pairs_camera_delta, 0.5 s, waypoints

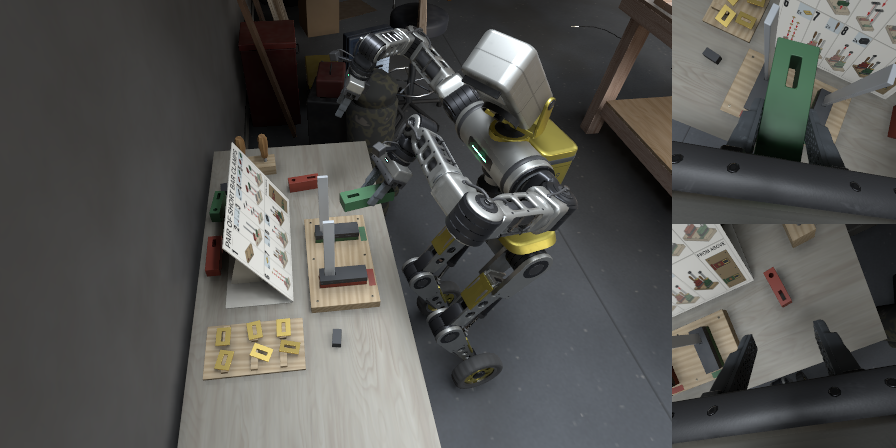R 14 -361 1384, -42 59 69, 7 -74 67, 61. L 84 -75 1148, -54 69 48, -31 -69 65, 42. Base. Camera 1102, -1 -68 -74

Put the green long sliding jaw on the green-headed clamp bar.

R: position x=+0 y=+0 z=+0 rotation rx=-0.1 ry=+0.0 rz=+0.0 | L: position x=-77 y=-52 z=+40 rotation rx=+0.2 ry=+8.0 rz=+9.5 grip=-10 | base forward=+0 left=+0 turn_left=+0.0
